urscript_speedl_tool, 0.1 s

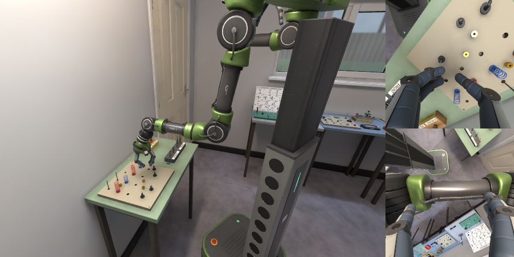R 400 -105 1109, 0 100 0, -63 0 78, 126, tips 0 -75 146, 12 74 147, -12 74 147. L -243 607 810, 11 99 5, -90 12 -41, 19, tips 0 18 145, 12 -17 146, -12 -17 146. Base. Camera 1537, 1 43 90, 100 -2 0

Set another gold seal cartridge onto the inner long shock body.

speedl(in_tool([0.000, 0.000, 0.000, 0.00, 0.00, 0.00]), a=5) # right
rq_move(0) # right
set_thumb([0.000, 0.000, 0.000]) # right
set_index([0.000, 0.000, 0.000]) # right
set_middle([0.000, 0.000, 0.000]) # right
speedl(in_tool([0.077, 0.093, 0.106, 0.00, 0.00, 0.00]), a=5) # left
rq_move(217) # left
set_thumb([0.000, 0.000, 0.000]) # left
set_index([0.000, 0.000, 0.000]) # left
set_middle([0.000, 0.000, 0.000]) # left
set_base([0.000, 0.000, 0.00])
